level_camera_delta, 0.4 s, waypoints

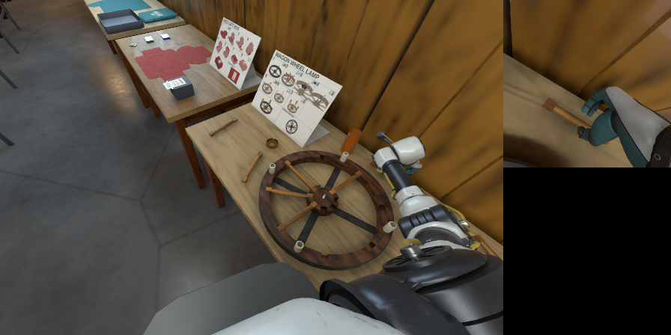R 571 664 503, 0 100 0, 88 0 48, 27, tips 15 26 125, 23 67 125, 6 68 125, -10 40 66, -21 39 59. Base. Camera 1503, 0 78 62, 100 0 0

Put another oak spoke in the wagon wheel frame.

R499524500500500500501t500500500i500500500m500500500r500500500l500500500 B500500500
